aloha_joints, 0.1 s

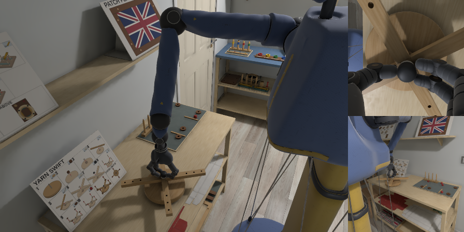R joints 101 -11 -143 97 -35 5 -158, 629 151 101, 0 -1 -100, 99 -12 0, 28, tips 0 -26 159, 15 25 161, -15 25 160. Torso joints 942. Base. Camera 282 994 1112, 25 -78 -58, -96 -28 -4
[1.769, -0.200, -2.488, 1.691, -0.612, 0.091, -2.753, 0.18, 0.000, -0.026, 0.159, 0.015, 0.025, 0.161, -0.015, 0.025, 0.160, 0.942, 0.000, 0.000, 0.000]

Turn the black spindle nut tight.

[1.769, -0.200, -2.489, 1.691, -0.611, 0.093, -2.763, 0.18, 0.000, -0.028, 0.159, 0.015, 0.019, 0.161, -0.015, 0.025, 0.160, 0.942, 0.000, 0.000, 0.000]
